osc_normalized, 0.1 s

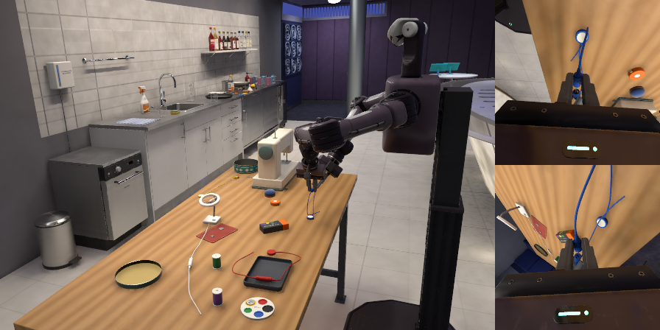R 403 23 938, 45 50 -74, -79 -15 -59, 13. L 403 87 941, 2 -39 -92, 100 4 1, 13. Base. Camera 3 1638 1531, 39 -87 -29, -92 -40 -3

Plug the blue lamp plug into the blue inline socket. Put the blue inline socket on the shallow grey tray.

[0.001, 0.000, -0.002, 0.031, -0.144, 0.037, 1.00, -0.005, -0.007, 0.000, -0.008, 0.082, 0.066, 1.00, 0.000, 0.000, 0.000]
